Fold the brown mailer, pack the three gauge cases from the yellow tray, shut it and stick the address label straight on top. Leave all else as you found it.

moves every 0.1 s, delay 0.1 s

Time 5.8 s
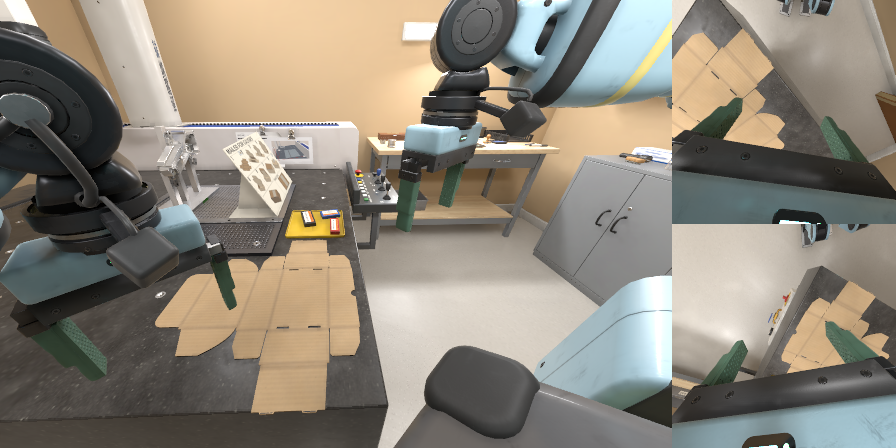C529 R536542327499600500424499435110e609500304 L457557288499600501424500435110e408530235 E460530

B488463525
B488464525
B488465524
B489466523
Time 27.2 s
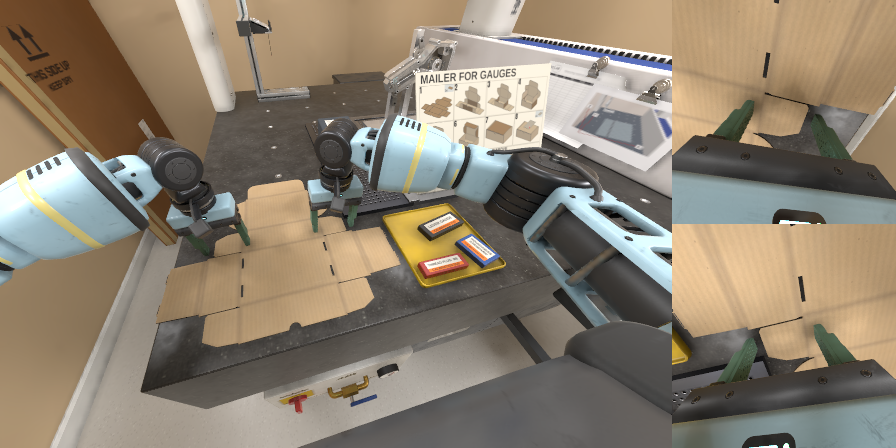C545 R498602346494600499404494472080e572549315 L438603330504600502404504472081e393550265 E486546

R488500496499500502500 L511500503500500499500
R491499497 L508498502
R495497498 L505496501
R494492498499500504500 L506491501502500496500
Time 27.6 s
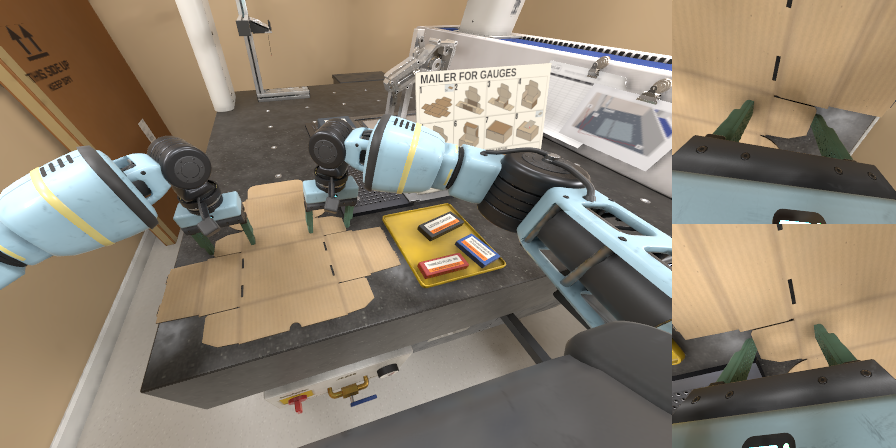C545 R495602345494600498404494473081e570550315 L441603330504600501404504472081e395550266 E486546

R493486498498499508500 L507486502503500492500
R491480497497499513500 L509480502504501488500
R490477496496500516488 L511477503504501485488e489497491
R487479495496499514500 L513479503504501486500
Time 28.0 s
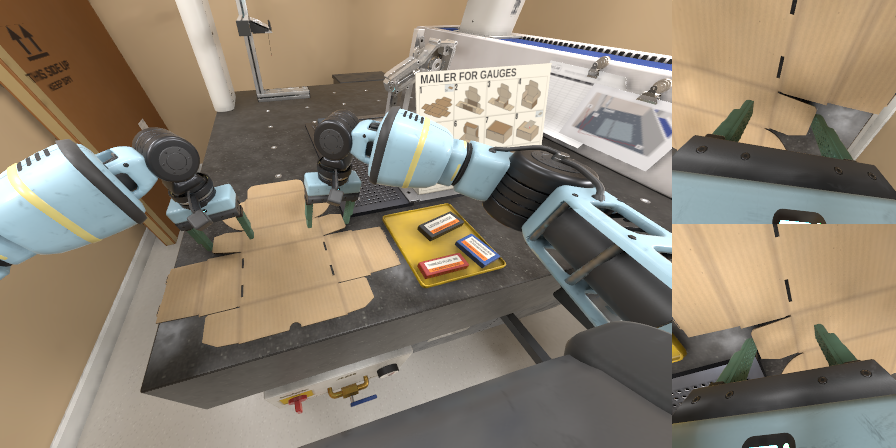C545 R494597345486599496405485473082e573549315 L442597331512599504405512472081e392549265 E486546

R485483495496499511479 L514482503503501489474
R484490495497499509500e500501500 L515491504502501490500
R484499495497500509483e503504499 L515498504502500490484
R482506494496500511500 L516505504502500489500
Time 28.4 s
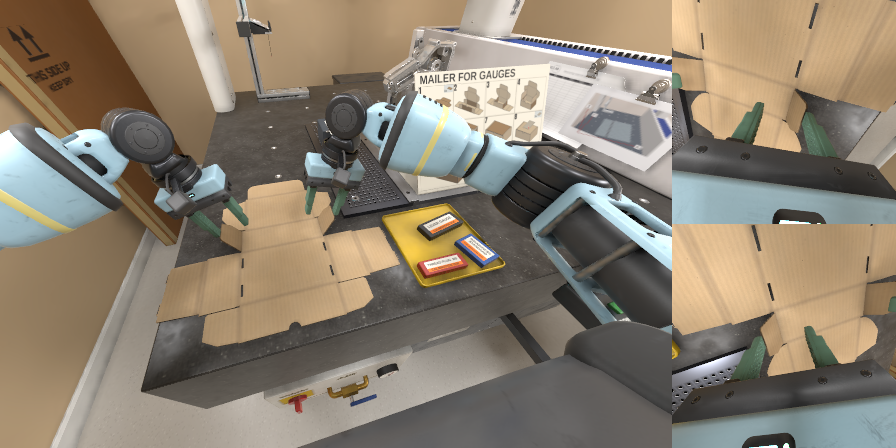C545 R491588344472596492408471473056e575548315 L445588332526596508407528474055e390548263 E486546

R481515494496499512489 L518512505503500488489
R483523495496499511500 L517521505502500489500
R486529496496500509500 L514526504502500491500
R487527498497500508500 L512527505502500491500
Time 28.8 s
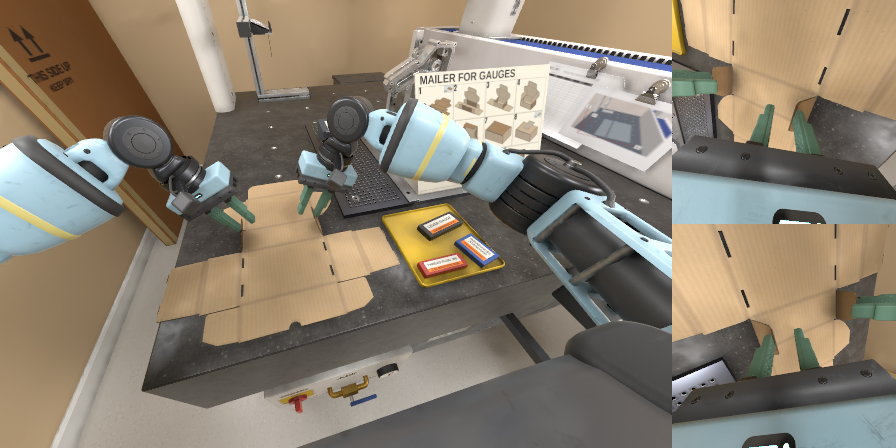C545 R483589342458590488414456475030e575553315 L452589334541591512413542475030e390552263 E486546

R489517497498500507500 L510516504502500493500
R493512497499500505500 L507512501501500496500
R498505499500500501510 L503506501501500500510
R505490502502500493500 L495490499498500507500
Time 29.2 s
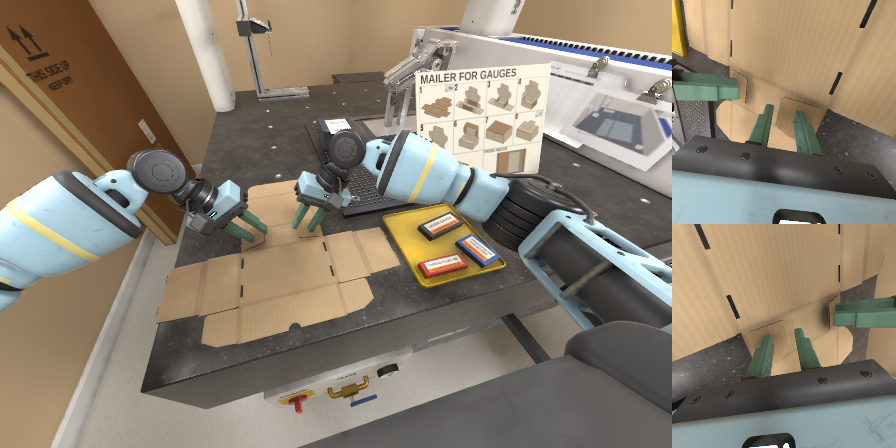C545 R479598340449585485419447476030e576560313 L457598335549586514417551476030e391560261 E486546

R515479504504500485518 L486477496496500514526
R522478506505500483500 L479478494495500517500e502470507
R527488503505500483511e499474503 L476489489495500517535e499475503
R527497489503500486500 L482498477496500514500
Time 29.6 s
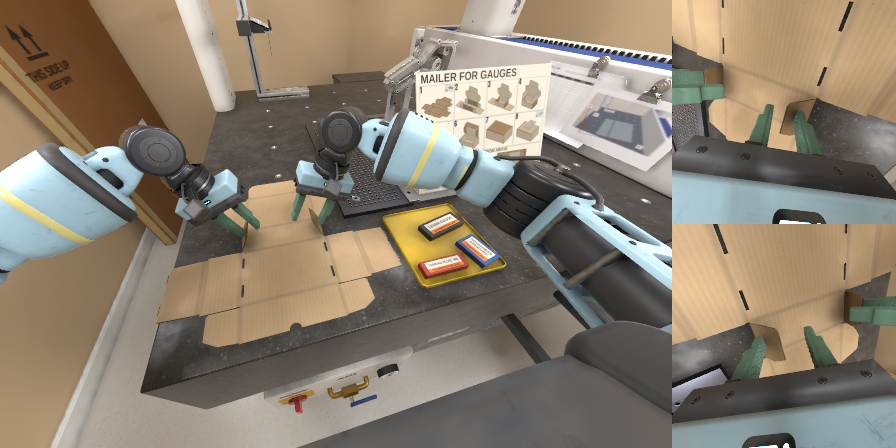C545 R484591342464593490411463474055e574552314 L452592333534594510410535474032e392551264 E486546

R526501473503500490510 L491503463497500510528
R525505464502500492500 L496505456497500508500
R524505463502500492505 L498505455498500508505
R522507462501500492500 L501507456497500508500
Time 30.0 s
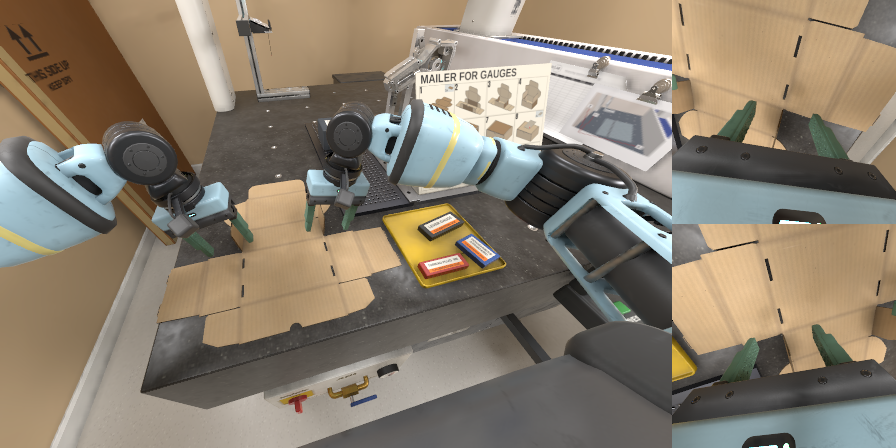C545 R496591332480598495406479472075e581548314 L447592319518598506406518473075e386548259 E486546

R519508461501500492500e513496497 L503508456497500507500e490497490
R518508460501500494500 L505508456498500506500
R517509460501500496500 L505509457498500504500
R514516463500500497500 L507516461498500502500
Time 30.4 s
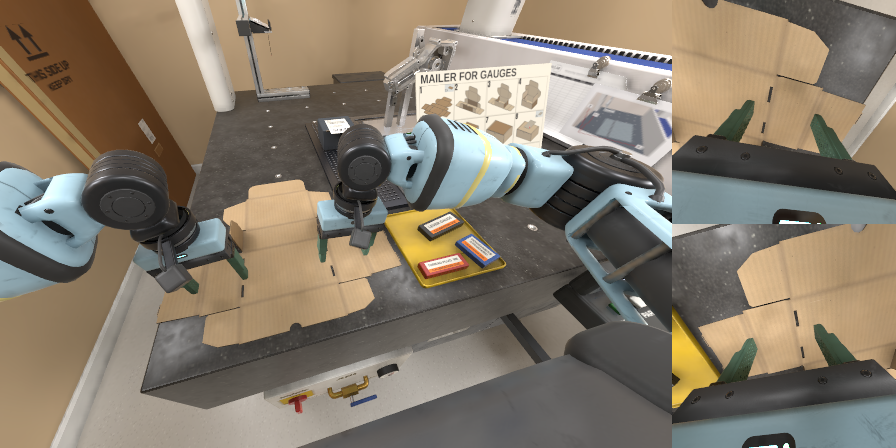C545 R505594316491600498404490472080e588547312 L448595300507600503404508472080e381547254 E486546

R510521469 L508522468
R503518481 L507518482
R496510493 L507510495
R492504497 L509504502
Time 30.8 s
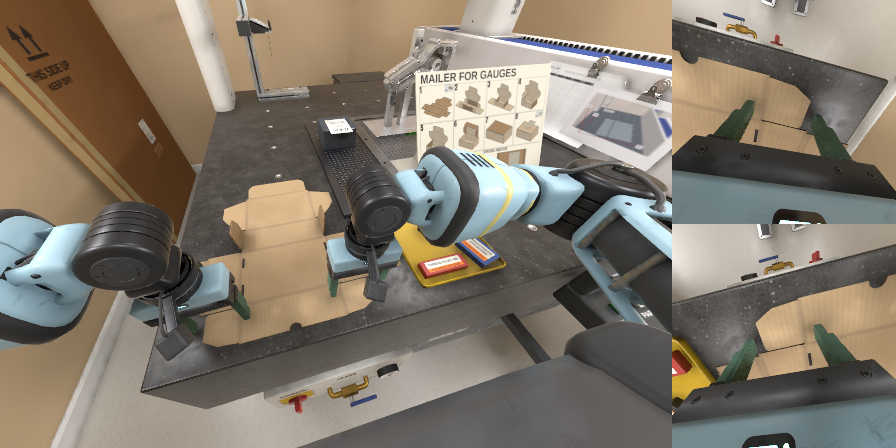C545 R509602303493600498404493472080e591551311 L451602287505600502404505472080e379551251 E486546

R489502497 L510501504
R491500498 L507499503
R494498499 L505497502
R494493499499500505500 L505492502502501496500
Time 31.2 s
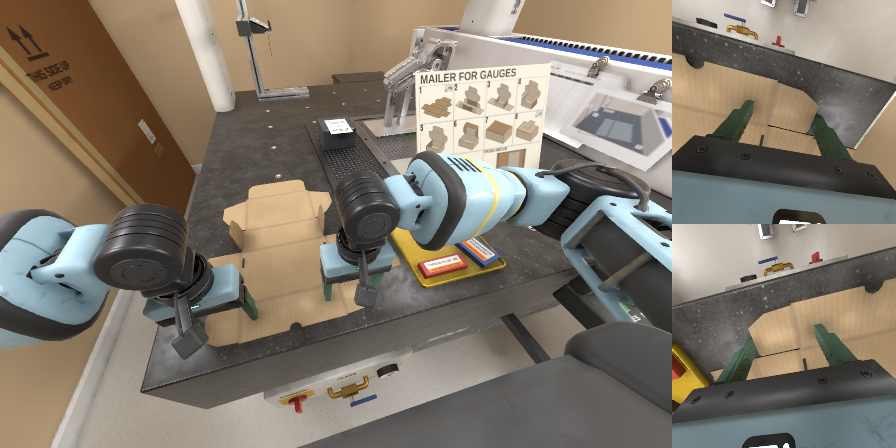C545 R507602302495600498404495473082e587552312 L453603288504600501404504472081e382552254 E486546

R493487498498500509500 L506487502503501492500
R491481497497499513500 L509481502504500487500
R489477497496499516488e518497494 L511477502504500484489e488496485
R486478496496499515500e514497496 L513478503504500486500e491495489
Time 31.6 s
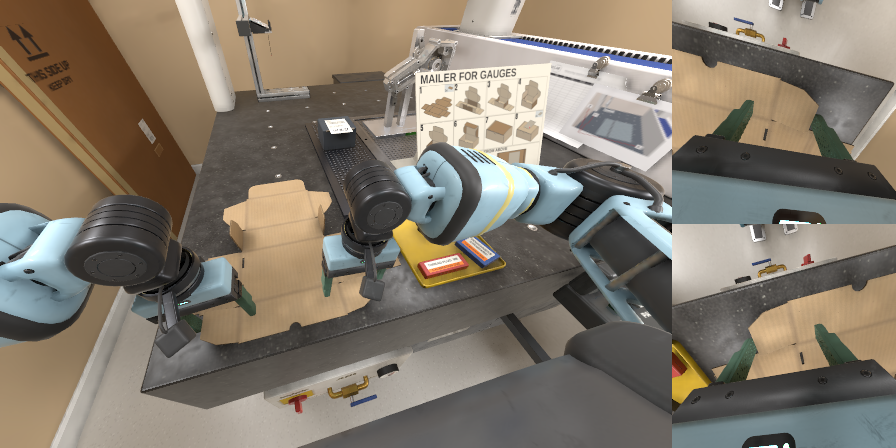C545 R507597302487599496405486473082e591551311 L454598288512599504405512473082e379551251 E486546

R483483495496499513480 L516483504504500488481
R483491495496499511500 L515491504502500489500
R482498495496499511483 L515498504502501489483
R481507495496500512500 L517505505503500488500
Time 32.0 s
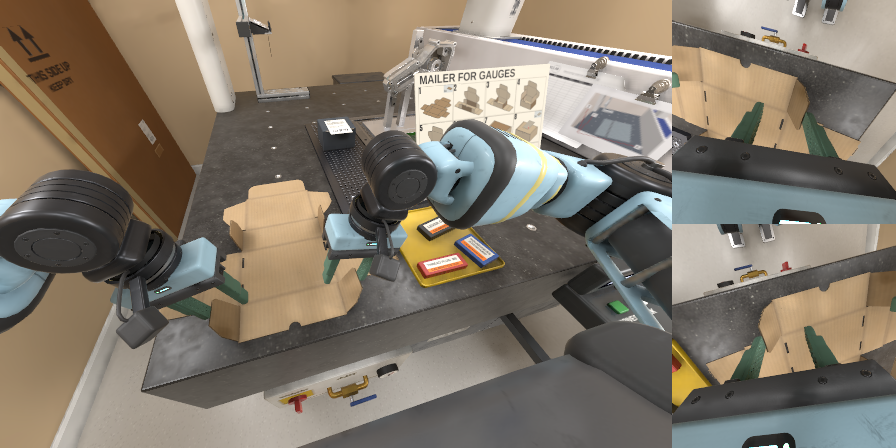C545 R503588302472596492408471474056e594549310 L457588289526596508407527473056e377548248 E486546

R480516494496500512489 L519513506503500488489
R482524495496499511500 L518522506502500488500
R486530496496499510500 L514528505502500490500
R486525498498500510500 L512527505503500491500
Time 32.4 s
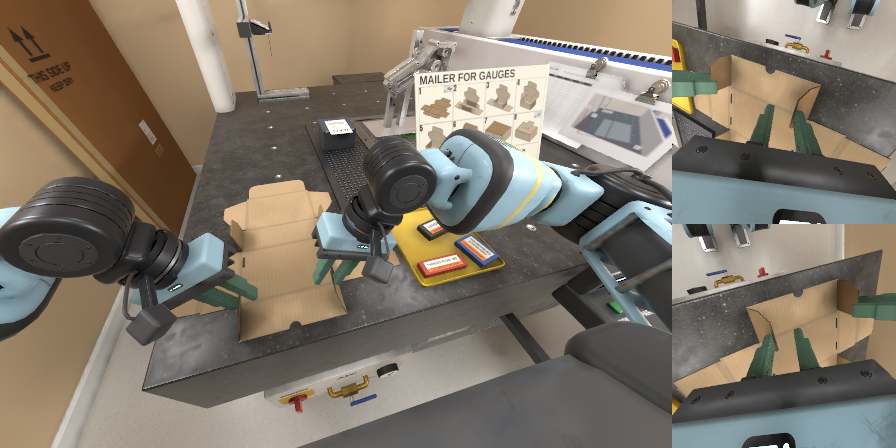C545 R496590299459590488413457475030e595554310 L464590291540591512413542475030e376553248 E486546

R489517497499500507500 L510517503503500493500
R493513497499500504500 L507512501
R497506499500500501510 L503505501500500499510
R505491502502500493500 L495490499498500506500
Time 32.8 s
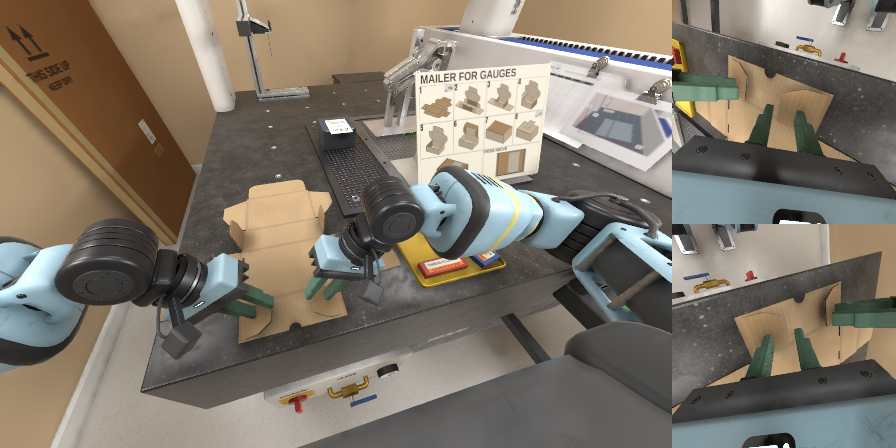C545 R491598298449585485419447476030e596562307 L469598292549586514417551477030e377560245 E486546

R513478504503500486525 L486477496496500514523
R521478507504500483500e490468509 L479478494495500518500
R525487510505500483500 L475488495495500518497
R518496523504500485500 L480496508496500514500e508482512
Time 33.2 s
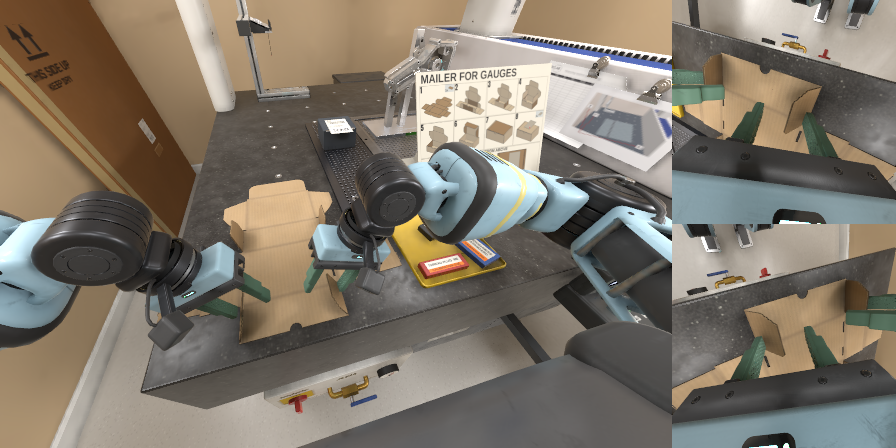C545 R497592299464593489411462474055e593553310 L464592291534593510410535474055e378553249 E486546

R510502536503500488506 L487500524497500511492
R512505541503500490500 L492502532497500509500
R520507538503500491507 L495505532497500509496
R527508532503500491500 L502510529498500509500
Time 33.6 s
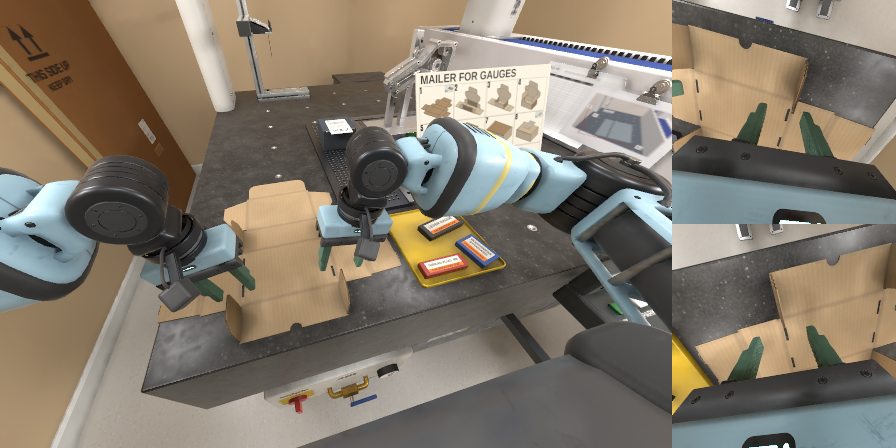C545 R503592312482598494406481472061e590548311 L457591299517598505405517473047e383548256 E486546

R532509528502500492500 L508516526498500509497
R534510526 L509521523498500509500
R532510524e524500491 L508523519498500508500
R520506514 L505520511499500505500
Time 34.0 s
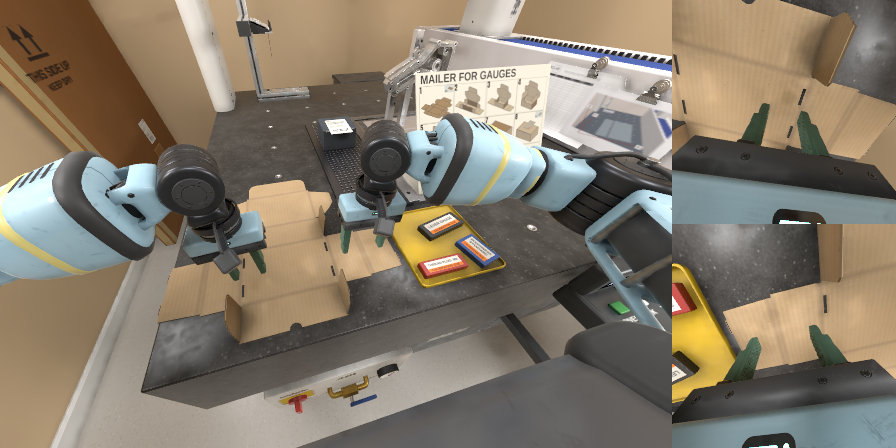C545 R516596326493600497404492472068e595548310 L459598310503600501404503472040e394548266 E486546

R507501505 L501516503
L497509499
L494507498
R499501500 L489507497e491499494
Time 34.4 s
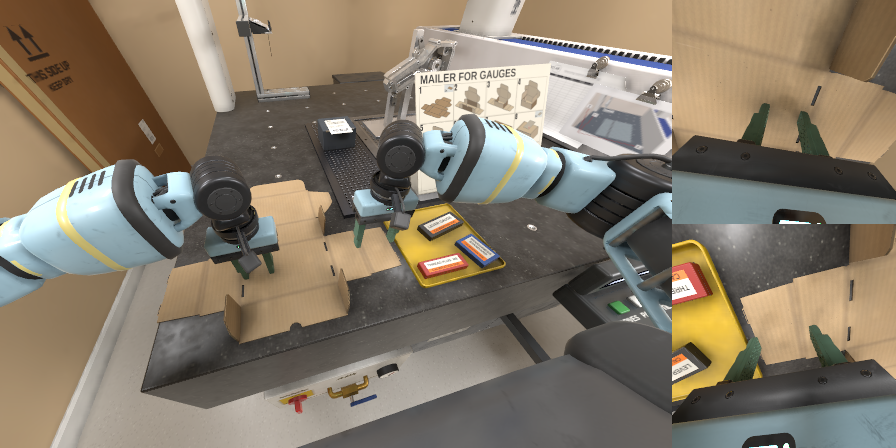C545 R521597330492600497404492472068e599548308 L460603313499600500404499473040e398550269 E486546

L486506496
L487506496
hold
L496506499
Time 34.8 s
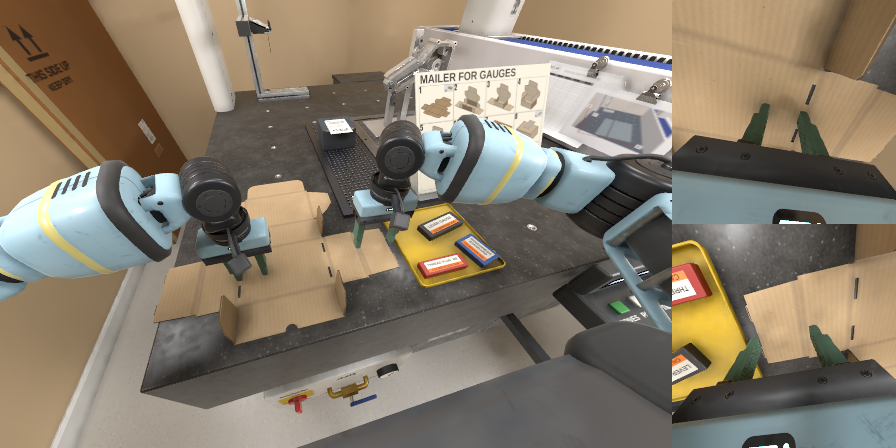C545 R521597329492600497404492472068e599548308 L457603312499600500404499473040e395549267 E486546

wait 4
R499501501
hold
hold
R499500501
hold
hold
